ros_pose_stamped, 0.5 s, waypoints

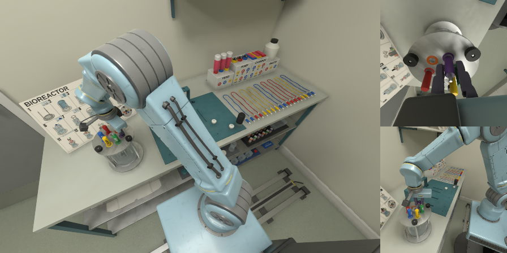R 497 251 210, 1 -1 -100, -91 -42 0, 22. Base. Camera 8 151 710, 56 -28 -78, -45 -90 0
pose: {position: {x: 0.4972, y: 0.2511, z: 0.2102}, orientation: {x: 0.842, y: -0.540, z: 0.006, w: 0.004}}
gripper: {position: 0.0224}
base: {forward: 0.0000, left: 0.0000, turn_left: 0.000}

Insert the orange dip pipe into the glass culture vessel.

pose: {position: {x: 0.5187, y: 0.2238, z: 0.2717}, orientation: {x: 0.872, y: -0.489, z: 0.007, w: 0.003}}
gripper: {position: 0.0284}
base: {forward: 0.0000, left: 0.0001, turn_left: 0.000}
